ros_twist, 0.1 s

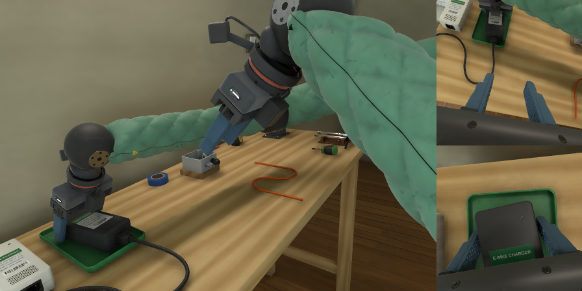R 1069 -218 22, 36 -26 -90, -58 -81 0, 79. L 766 -41 229, 48 -46 -75, -70 -72 0, 46. Camera 817 393 354, -10 -95 -29, -99 13 -7

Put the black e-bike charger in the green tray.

right_twist: {linear: {x: 0.001, y: -0.002, z: 0.020}, angular: {x: 0.00, y: 0.00, z: 0.00}}
right_gripper: {position: 0.079}
left_twist: {linear: {x: 0.000, y: 0.000, z: 0.000}, angular: {x: 0.00, y: 0.00, z: 0.00}}
left_gripper: {position: 0.046}
